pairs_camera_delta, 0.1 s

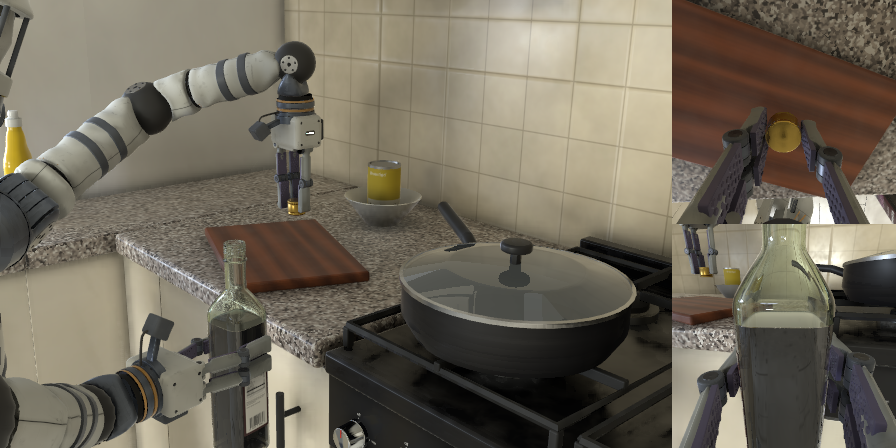R -124 159 1014, 65 -21 73, 76 19 -62, 61. L -67 -43 1354, 0 96 29, 60 24 -77, 31. Camera 449, 1 -96 -28

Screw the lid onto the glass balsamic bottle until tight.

R: position x=+0 y=-1 z=-1 rotation rx=+0.1 ry=+0.0 rz=-0.1 grip=-10 | L: position x=-9 y=-4 z=-68 rotation rx=-0.4 ry=-5.0 rz=-0.9 grip=-30
